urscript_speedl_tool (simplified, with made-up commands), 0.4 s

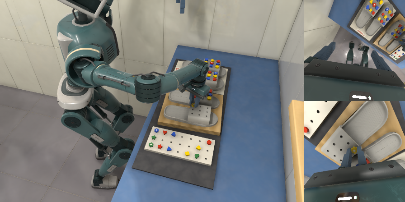R 185 875 872, -1 100 0, -72 0 69, 18. L 133 588 1280, 0 100 0, 9 0 -100, 110. Base. Camera 971, -1 70 71, 100 1 0

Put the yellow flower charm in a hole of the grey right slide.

right: speedl(in_tool([0.000, 0.000, 0.000, 0.00, 0.00, 0.00]), a=5)
right: rq_move(179)
left: speedl(in_tool([0.000, 0.000, 0.000, 0.00, 0.00, 0.00]), a=5)
left: rq_move(0)
set_base([0.000, 0.000, 0.000])
